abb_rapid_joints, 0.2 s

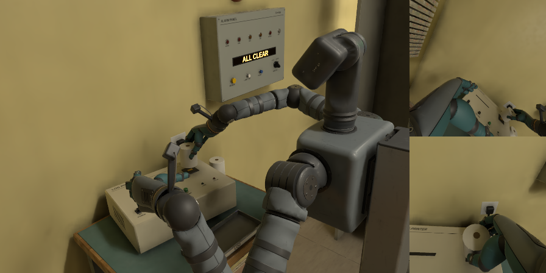R joints 100 18 -97 89 -125 67 -62, 574 41 188, 23 46 -85, 90 -44 0, 56, tips 15 16 124, 22 87 125, 3 86 125, -13 78 122, -27 80 110. L joints -11 42 79 128 99 -88 67, 312 347 321, 55 -79 -28, -81 -58 4, 96, tips 15 12 123, 21 -106 124, 4 -106 125, -13 -107 122, -28 -104 102. Torso joints 739. Camera -258 718 696, 68 -62 -39, -69 -71 -8
T_ROB_R: MoveAbsJ [99.9,17.8,-97.4,88.6,-125.2,66.7,-62.0], vmax, fine, tool0;
T_ROB_R: g_MoveTo 55.5;
T_ROB_R: Set_thumb [15.4,15.8,124.4];
T_ROB_R: Set_index [22.0,86.6,125.2];
T_ROB_R: Set_middle [3.3,86.0,125.3];
T_ROB_R: Set_ring [-12.5,78.0,121.7];
T_ROB_R: Set_little [-27.3,80.2,109.6];
T_ROB_L: MoveAbsJ [-10.5,41.8,79.0,128.0,98.6,-88.5,67.1], vmax, fine, tool0;
T_ROB_L: g_MoveTo 96.0;
T_ROB_L: Set_thumb [15.0,12.0,123.1];
T_ROB_L: Set_index [21.1,-105.6,124.2];
T_ROB_L: Set_middle [4.0,-106.2,125.3];
T_ROB_L: Set_ring [-12.6,-106.9,121.5];
T_ROB_L: Set_little [-28.1,-104.4,102.2];
Set_torso [739.0];

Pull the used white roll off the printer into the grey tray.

T_ROB_R: MoveAbsJ [101.4,17.7,-96.3,87.9,-123.1,67.5,-63.7], vmax, fine, tool0;
T_ROB_R: g_MoveTo 40.9;
T_ROB_R: Set_thumb [21.0,67.8,102.4];
T_ROB_R: Set_index [20.5,52.5,118.2];
T_ROB_R: Set_middle [4.4,66.0,121.1];
T_ROB_R: Set_ring [-12.4,71.2,120.7];
T_ROB_R: Set_little [-27.2,80.1,109.6];
T_ROB_L: MoveAbsJ [-10.5,41.8,78.8,127.9,98.5,-88.4,67.0], vmax, fine, tool0;
